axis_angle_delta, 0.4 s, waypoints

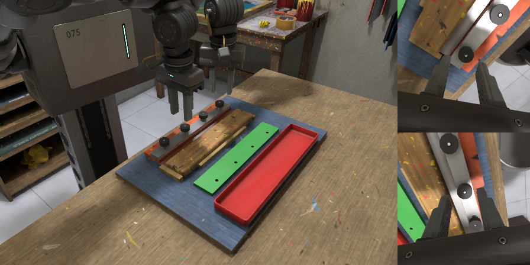R 403 50 106, 0 0 -100, -100 -9 0, 36. L 385 210 105, 0 0 -100, -85 -53 0, 36. Camera 904 -339 507, -60 54 -59, 67 74 -2

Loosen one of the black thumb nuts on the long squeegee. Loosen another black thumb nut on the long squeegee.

right position: 0.2 1.0 -1.7; rotation: 0.00 0.00 -1.00 37.0
left position: -0.1 -0.2 -1.5; rotation: 0.00 0.01 -1.00 5.4
